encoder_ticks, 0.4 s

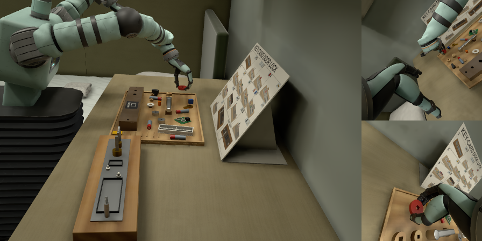R joints 120 26 -104 76 -130 98 -94, 617 -22 883, 0 0 -100, 78 -63 0, 31, tips 13 17 105, 20 61 105, 5 60 106. L joints 135 78 -76 140 129 -106 126, 384 133 1067, 0 0 -100, -100 0 0, 81, tips 13 10 103, 18 -89 104, 3 -90 105. Torso joints 154. Base. Camera 411 -1320 1327, 14 90 -41, 99 -13 5
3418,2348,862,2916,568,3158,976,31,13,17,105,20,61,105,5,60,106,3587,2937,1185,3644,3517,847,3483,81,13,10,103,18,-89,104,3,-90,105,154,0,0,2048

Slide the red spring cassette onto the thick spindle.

3449,2459,846,3042,581,3295,1096,17,15,35,100,19,53,103,5,52,103,3591,2937,1186,3642,3521,845,3483,81,13,10,103,18,-89,104,3,-90,105,152,0,0,2048
